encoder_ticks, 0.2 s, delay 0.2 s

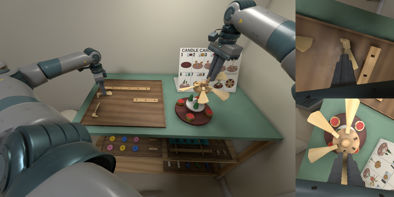R joints 101 -13 -83 39 -86 101 89, 700 140 241, 0 0 -100, 58 81 0, 11. L joints -42 82 41 99 -97 89 -25, 405 685 38, 1 1 -100, 47 88 1, 0. Torso joints 657. Base. Head 40 43. Camera 118 58 567, 56 47 -68, 64 -77 0
3200,1897,1100,2490,1068,3192,3057,11,1567,2979,2517,3171,947,3061,1769,0,657,0,0,2048,2503,2536

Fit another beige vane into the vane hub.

3200,1898,1100,2492,1068,3192,3058,0,1588,2977,2554,3180,955,3121,1772,40,657,0,0,2048,2503,2536
